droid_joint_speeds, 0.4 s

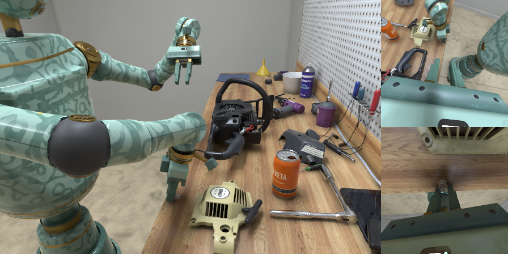R joints 87 8 -104 79 -111 99 26, 407 -14 18, -29 -7 -95, 23 -97 0, 17. L joints 48 50 -8 112 157 -131 12, 401 241 278, 1 -71 -70, -100 -2 0, 24. Torso joints 382. Camera 606 -553 475, -21 89 -41, 98 20 -6

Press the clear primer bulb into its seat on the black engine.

[0.00, 0.00, 0.00, -0.01, 0.00, 0.00, 0.00, 0.87, 0.00, 0.00, 0.00, 0.00, 0.00, 0.00, 0.00, 0.79, 0.000]
